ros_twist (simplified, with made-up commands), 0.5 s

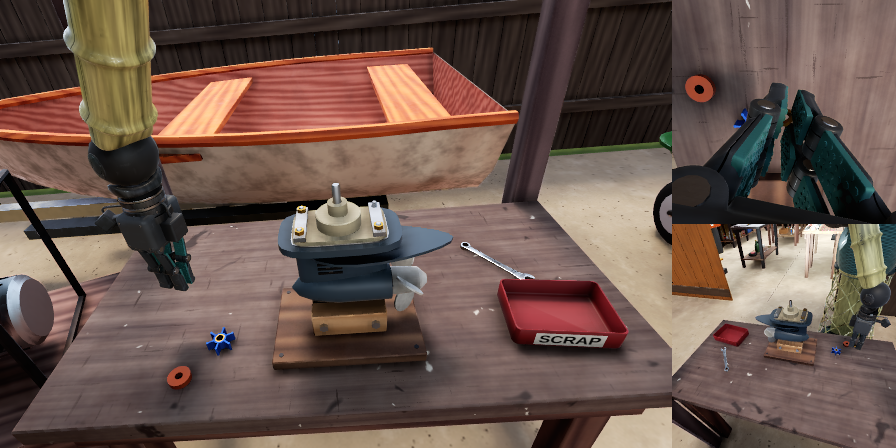R 656 73 127, 0 1 -100, 100 -8 0, 8. Base. Camera 236 -330 553, 80 20 -56, 20 -98 -7

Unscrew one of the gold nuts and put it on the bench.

twist: {linear: {x: -0.005, y: 0.016, z: -0.180}, angular: {x: 0.01, y: 0.00, z: -0.32}}
gripper: {position: 0.000}
cmd_vel: {linear: {x: 0.000, y: 0.000}, angular: {z: 0.000}}
